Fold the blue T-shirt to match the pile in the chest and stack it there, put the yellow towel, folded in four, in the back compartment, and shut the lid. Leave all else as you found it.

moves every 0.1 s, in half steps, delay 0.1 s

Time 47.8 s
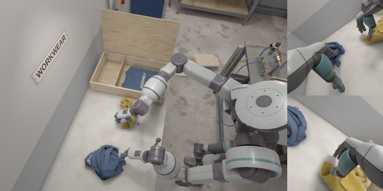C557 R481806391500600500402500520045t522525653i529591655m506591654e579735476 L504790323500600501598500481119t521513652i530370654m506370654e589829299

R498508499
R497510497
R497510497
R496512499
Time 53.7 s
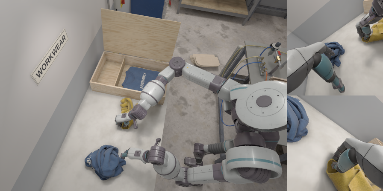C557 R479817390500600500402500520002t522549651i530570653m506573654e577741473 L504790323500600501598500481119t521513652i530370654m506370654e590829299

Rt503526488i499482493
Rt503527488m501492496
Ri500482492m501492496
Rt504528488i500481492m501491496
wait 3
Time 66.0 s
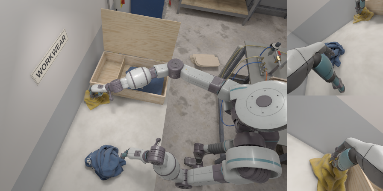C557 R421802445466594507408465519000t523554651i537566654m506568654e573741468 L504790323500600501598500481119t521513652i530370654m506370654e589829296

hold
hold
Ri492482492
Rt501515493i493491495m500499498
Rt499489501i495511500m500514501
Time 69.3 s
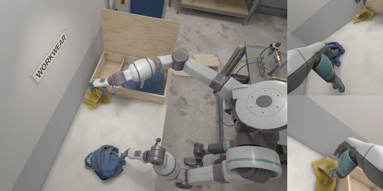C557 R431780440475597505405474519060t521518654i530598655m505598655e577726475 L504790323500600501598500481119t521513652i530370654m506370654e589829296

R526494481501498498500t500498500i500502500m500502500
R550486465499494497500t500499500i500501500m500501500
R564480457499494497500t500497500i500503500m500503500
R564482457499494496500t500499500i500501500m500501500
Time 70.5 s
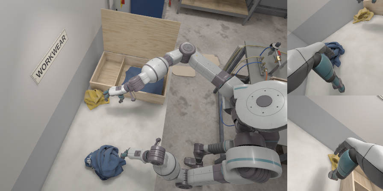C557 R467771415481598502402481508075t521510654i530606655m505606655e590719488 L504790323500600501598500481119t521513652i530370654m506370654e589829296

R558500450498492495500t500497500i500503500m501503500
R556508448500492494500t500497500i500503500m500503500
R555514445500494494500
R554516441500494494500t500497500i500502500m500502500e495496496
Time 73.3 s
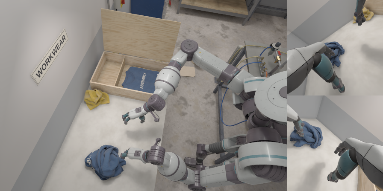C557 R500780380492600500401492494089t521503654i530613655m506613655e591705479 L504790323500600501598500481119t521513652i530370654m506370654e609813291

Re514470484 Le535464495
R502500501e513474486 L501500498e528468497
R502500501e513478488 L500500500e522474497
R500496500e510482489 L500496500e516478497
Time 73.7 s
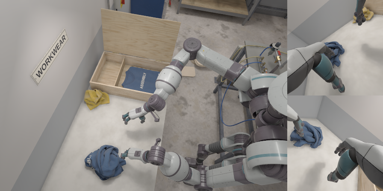C557 R501780381492600500401492494089t521503654i530613655m506613655e593699476 L504790323500600501598500481119t521513652i530370654m506370654e615806290

R500496500e507488492 L500498500e509486499
Re503494497 Le504494499
hold
hold
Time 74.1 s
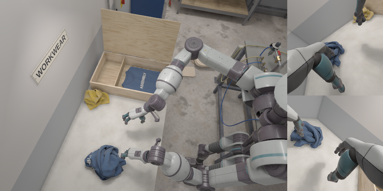C557 R501780381492600500400492494089t521503654i530613655m506613655e594698475 L504791323500600501598500481119t521513652i530370654m506370654e617804290

L498494499500502500500
L492498497500510500500e488494466
L488502498500518500500t500493502i500505501m500503500e481488434
L487506495500522500500t500499500i500501500m500501500e479484421
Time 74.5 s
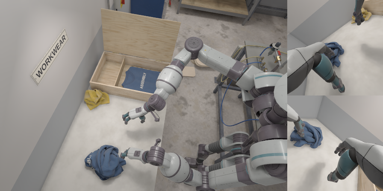C557 R501780381492600499401492494089t521503654i530613655m506613655e594697475 L503791323500600500597500474119t521512652i530372654m506370654e614802283

L487506495502524501500t500497501i500503501m500504500e478482424
L484506497502524501500t500496500i500504500m500505500e481484445
L485504499502524501500t500493500i500507500m500506500
L485502499502524501500t500495500i500504500m500505500
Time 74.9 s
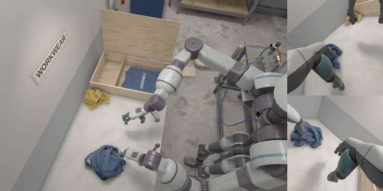C557 R501780380492600500401492494089t521503654i530613655m506613655e594698475 L500792322500600500591500460111t522507653i530377655m506375654e611800272

L486506497500524500500t500496500i500504500m500506500
L485508495500524500500t500494500i500505500m500505500
L485506495502524501500i500506500m500506500
L486504497502522501500t500495500i500504500m500505500
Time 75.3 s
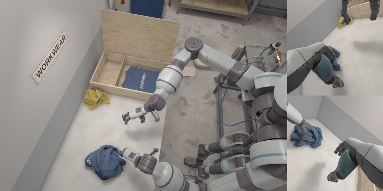C557 R501780381492600500401492494089t521503654i530613655m506613655e594697475 L496794321500600500581500442095t522499653i530385655m506383654e607796267

L486504497500522500500t500495500i500505500m500506500
L486508497500524500500t500495500m500505500
L486510497500524500500t500495500i500505500m500506500
L488512498500522500500t500495500i500505500m500505500
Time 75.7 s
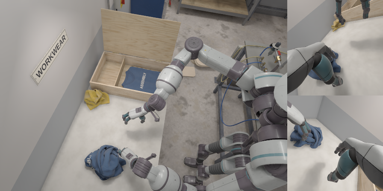C557 R501780381492600500401492494089t521503654i530613655m506613655e594697475 L494796321499600500570500428083t522494653i530390655m506390654e603793264

L488514498501520498500t500495500i500506500m500505500
L487518500501520498500t500495500m500505500
L489520502502522501500t500496500i500505500m500505500
L489520502502522501500t500496500i500505500m500505500
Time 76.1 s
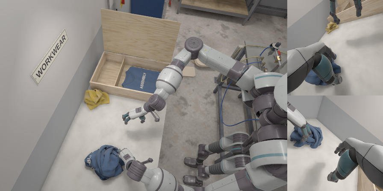C557 R501780381492600500401492494089t521503654i530613655m506613655e594697475 L491799321500600500558500418071t522488653i530396655m506396654e600791262

L489520501500522500500t500496500i500505500m500505500
L487518500500520500500t499496500i500505500m500505500
L489520501500520500500t500495500i500505500m500505500
L489522501500522500500t500496500i500505500m500505500
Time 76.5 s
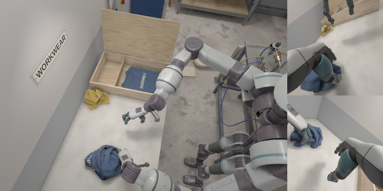C557 R501780381492600500401492494089t521503654i530613655m506613655e594697475 L489803321500600500546500411062t521484653i530402655m506402654e597789262

L490520499500520500500t500496500i500505500m500505500
L492510499500512500500t500496500
Lt500496500
R500500500 Li500503500m500501500
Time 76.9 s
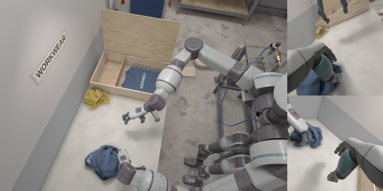C557 R500780381492600500401492494089t521503654i530613655m506613655e594697475 L487806321500600500535500406051t522478653i529407655m506407654e594787261

Lt500490499i500508499m500504499
Lt500499500i501500500m500501500
L499504502i500497500m500499500
L499510502500502500500
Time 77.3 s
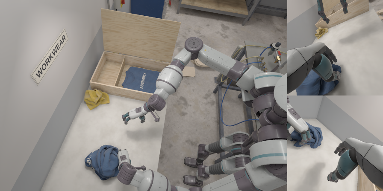C557 R501780381492600500401492494089t521503654i530613655m506613655e594697475 L487807322500600500535500406045t522475653i530409654m506409654e594787262

L499512502500504500500
L499512502
L499512502500502500500
L499512502501504498500
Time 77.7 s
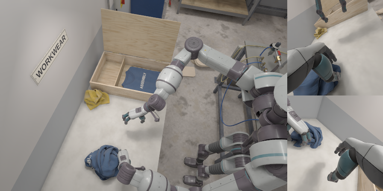C557 R501780381492600500401492494089t521503654i530613655m506613655e594697475 L487809322500600500533500406048t522476653i529408655m506407654e594787262

L497510501
L497510501500504500500
L499512502
L499510502500502500500
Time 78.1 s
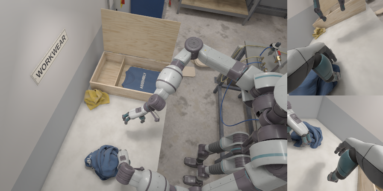C557 R500780381492600500401492494089t521503654i530613655m506613655e594697475 L487812322500600500530500405048t522476653i529408655m506407654e593787262

L497510501500504500500e501502509
L497510501
L499512502
L499512502
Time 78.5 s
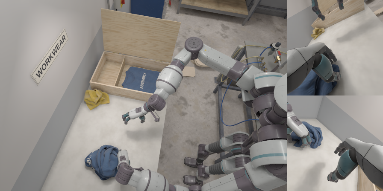C557 R501780381492600500401492494089t521503654i530613655m506613655e594697475 L486814323500600500529500404048t522476653i529408655m506407654e593787264

L500512500
L500510500
L500512500
L500512500
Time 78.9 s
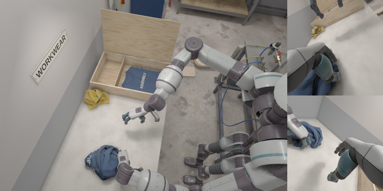C557 R501780381492600500401492494089t521503654i530613655m506613655e594697475 L486817323500600500529500404048t522476653i529408655m506407654e594787264

L500512500
L500500500
hold
hold
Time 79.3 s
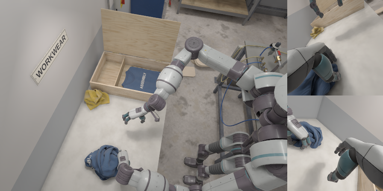C557 R501780381492600500401492494089t521503654i530613655m506613655e594697475 L486817323500600500529500404048t522476653i529408654m506407654e594787264

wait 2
Li501500500
Lt500499500
L500502500
L500504500t500492499i500504500m500502500
L500506500t501483497i499510498m500505499
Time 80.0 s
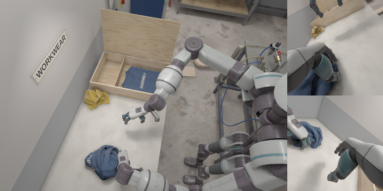C557 R501780381492600500401492494089t521503654i530613655m506613655e594697475 L486817323500600500529500404046t522474653i530408654m506408654e594787264

Lt502475494i499516497m500509498
L501506498t501482495i499514497m500508498
Lt499512503i500495502m500500501
L500504500i501488503m500497502
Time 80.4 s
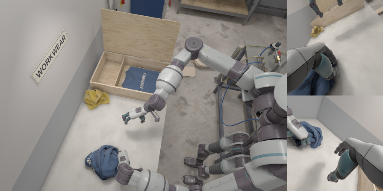C557 R501780381492600500401492494089t521503654i530613655m506613655e594697475 L486818323500600500529500404016t523455649i529422652m506416653e594788264

Lt499514504i501489504m499496503
Lt500503501i500496501m500498501
Li500498501m500500501
Lt500498500i500502500m500504500
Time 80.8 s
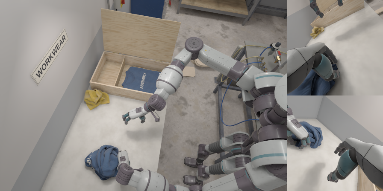C557 R501780381492600500401492494089t521503654i530613655m506613655e594697475 L486817323500600501529501404034t522469653i530416654m506413655e594787264

L500508500t500493499m500502499
L500506500t501483496i500508498m500505498
Lt502475493i500515496m500507497
Lt503472490i500519494m500509497
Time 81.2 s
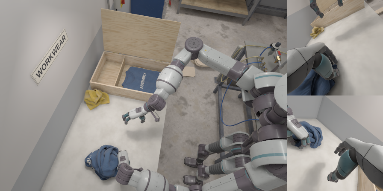C557 R501780381492600500401492494089t521503654i530613655m506613655e594697475 L486818323500600501529500404012t522453650i530423653m506418653e594788264

Lt502479492i500515495m500508498
Lt502484494i499513496m500507499
L500502500t502484493
L500504500t501485494m500505499
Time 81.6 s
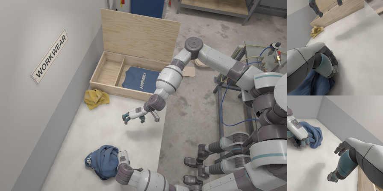C557 R501780381492600500401492494089t521503654i530613655m506613655e594697475 L486818323500600500529500404001t523447648i529427652m506425652e594788264

L500506500t501490497i500511497m500503500
Lt500496499i500507498m500501500
Lt500499501i500505500m500500501
hold
Lt500499500i500503499
Lt501489497i500509497m501505499
Lt501486495i500511496m501506498
Lt502478491i500517494m501508497
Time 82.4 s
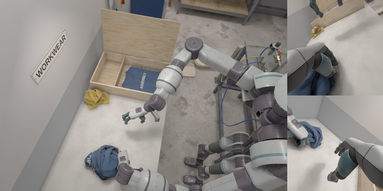C557 R501780381492600500401492494089t521503654i530613655m506613655e594697475 L486817323500600501529501404000t523448651i530428653m506427653e594787264

L500506500t502476489i499519492m500508496
Lt502475489i499520492
Lm500508497
hold
L498506499t503475488i500521492
Lt503474488
hold
L500506500i500522491m501508497
hold
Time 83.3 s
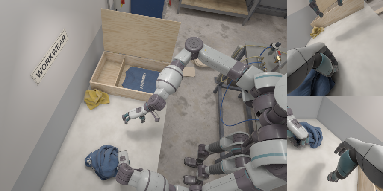C557 R501780381492600500401492494089t521503654i530613655m506613655e594697475 L487817323500600501528500404000t522448651i528428654m506429653e594787264

Li501522491
L498506499m500508496
Lt503473488
hold
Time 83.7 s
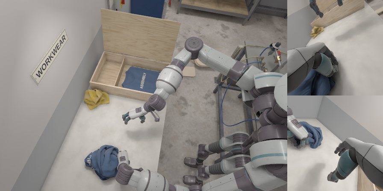C557 R501780381492600500401492494089t521503654i530613655m506613655e594697475 L486817323500600500529500404000t523448651i531428654m506429653e594787264

L502502501
L504484499500498500500
L504466499
L503452499499496502500t502473487
L503452499
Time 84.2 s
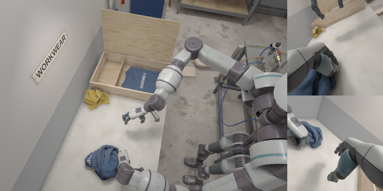C557 R500780381492600500401492494089t521503654i530613655m506613655e594697475 L487812323500600500530500405000t524448651i531428654m506429653e594787263

R502500501 L503452499498496499500
R503498503 L500446500500496500500
R504492508499498502500 L498438499508496503500
R505490510498496506500 L498432499513494506500
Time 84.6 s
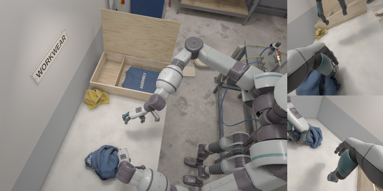C557 R501779381492600500401492494089t521503654i530613655m506613655e595697476 L487801323499600501533501406000t524448651i531428654m506429653e592785262

R508486513500494506500 L496428499514492507500e501502503
R511486512500494506500 L496424501516492508500e500502506
R508484513498494506500 L494422500516492508500e498500506
R508486513498494506500 L494424498514492509500e496498505
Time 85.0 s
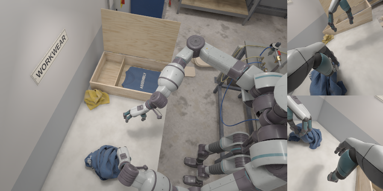C557 R502776383487599499401487490089t521503654i530613655m506613655e598696479 L486787323494599510537512408000t524448651i531428654m506430653e592785262

R507484515498494506500 L494426500514492509500
R507484515498494506500 L494424498514492507500
R508484513498494506500 L496424499514492507500
R508484513500496506500 L494424500516492510500
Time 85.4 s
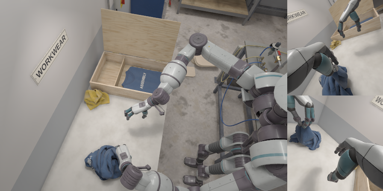C557 R504772387483598497403482486089t521503654i530613655m506613655e604695485 L484768322486597521542525413000t524447651i531428654m506430653e590784263

R508484513500496506500 L494424500516492510500
R508486513498494506500 L494424500514492507500e487494514
R507484515497494508500 L496424501514492507500e485494518
R507484515497494508500 L496426501516492508500e488494517
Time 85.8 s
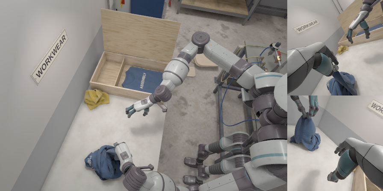C557 R505769389478597495404477482089t521503654i530613655m506613655e609695489 L483751323479593531545538419000t523447651i531428655m506430653e587783266

R509486516498494506500 L494424500516492510500e487492514
R508484513498494506500 L494422500514492509500e485488514
R507486515500496506500 L494426500514492509500e484488516
R508484513500494506500 L494424498516492508500e483490518
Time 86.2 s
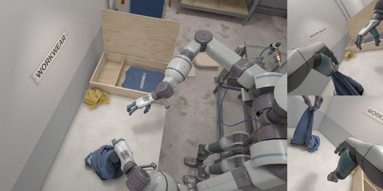C557 R507765393473596493406472478089t521503654i530613655m506613655e614694493 L482735323471587539547549427000t523447651i531428655m506430653e584780269

R508484513498494506500 L496426501516492508500
R507484515498494506500 L496426501514492509500
R508484513498494506500 L494422500514492509500
R506484513498496506500 L494424500514492509500e479484523
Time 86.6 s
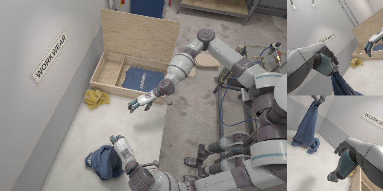C557 R508762395469595491409468474089t521503654i530613655m506613655e619694496 L480718323463580547548560435000t523447651i531428655m506430653e579777272

R505486510498496506500 L494426500514492509500
R504486508498496506500 L491426501511494510500
R502486505498496506500 L492426499509496510500
R501486503499496504500 L492426499507494509500
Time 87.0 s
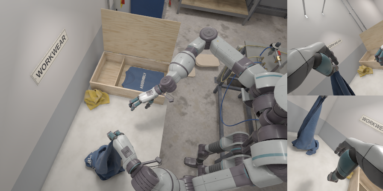C557 R509759397466593489411464472089t521503654i530613655m506613655e622694498 L478704323457574552547567443000t523447651i531428655m506430653e575774275

R501486504499496504500 L490428499509494511500e473472518
R501486504496496505500 L489428501509494511500e474472521
R502488505496498505500 L491428501509494510500e474472519
R502486505498498506500 L493424502509494510500e473468516
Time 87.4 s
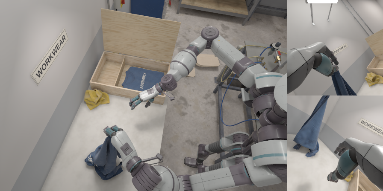C557 R509755398463592486413460470089t521503654i530613655m506613655e626694500 L476686323449567554544574450000t523447651i531428655m506430653e568766279

R501486504498496506500 L491426501509494510500e476468515
R501488504498496506500 L490428499509494510500e476468515
R501486504498496506500 L490428499509496511500e476466515
R502488505499496504500 L492428499509496511500e478466516
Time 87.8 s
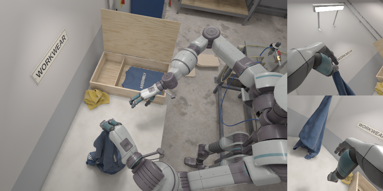C557 R509752399459590484416456469089t521503654i530613655m506613655e628694501 L474669323443559557541581457000t523447651i531428655m506430653e563758282

R502486505499496504500 L491426501509494510500e477466517
R503486503496496505500 L491426501509494510500e477464517
R503488503496496505500 L491428501509494510500
R501486504498496506500 L491426501509494511500e482464490
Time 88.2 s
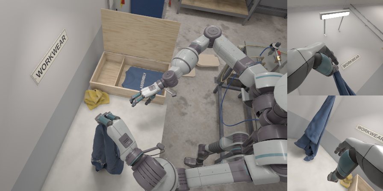C557 R510749400457588482418453467089t521503654i530613655m506613655e631695503 L471654324437552558536586463000t523447651i531428655m506430653e557750285

R501484504498498506500 L492426499509494511500e485464471
R501488503499498504500 L491428497509494510500
R502488501499496504500 L490430499509494510500
R501486504498496506500 L491426501509494510500
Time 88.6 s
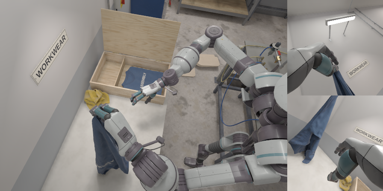C557 R510746400454586480421450466089t521503654i530613655m506613655e633694504 L469637323431543558532590470000t523447651i531428655m506430653e553742282

R502488507496496505500e514516507 L492428504509494510500
R502488507496496505500e518520508 L490426503509494511500
R502486505498496506500e515518505 L491428501509494511500
R501482503498496506500e513514505 L494424500509494511500e486458497
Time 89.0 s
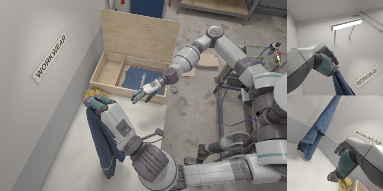C557 R510743401451584477424446464089t521503654i530613655m506613655e636698505 L467621324426535558526594477000t523447651i531428655m506430653e550732286

R501488503498496506500e511514504 L490430499509494510500e488462481
R501490503e511514504 L491436497509494510500e489464490
R499490502e508508503 L496458499
R501498503497500501500e504502501 L499488502
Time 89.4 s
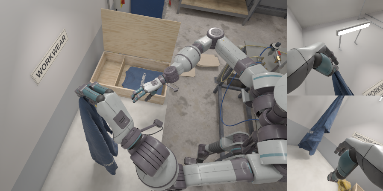C557 R510740402449582475426443463089t521503654i530613655m506613655e638700506 L465606324422526557521596484000t523447651i531428654m506430653e547725284

Re502502501 L497502501
hold
hold
hold
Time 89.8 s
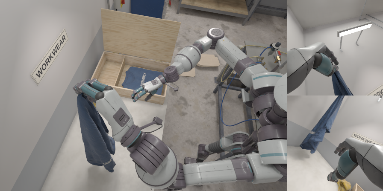C557 R510740402449582474427442464089t521503654i530613655m506613655e638700506 L465606324422526557521597484000t523447651i531428654m506430653e547725284

hold
R500500500
R500502500 L500500500
L500502500
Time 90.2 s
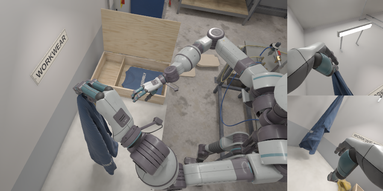C557 R510740402449582474427443464089t521503654i530613655m506613655e638700506 L465606324422526557521597484000t523447651i531428654m506430653e548725284

hold
hold
hold
hold
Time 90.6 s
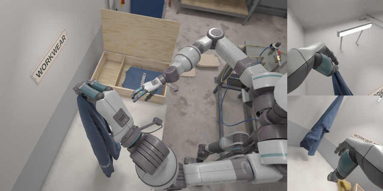C557 R510740402449582474427443464089t521503654i530613655m506613655e638700506 L465606324422526557521597484000t523447651i531428654m506430653e548725284

hold
hold
hold
hold
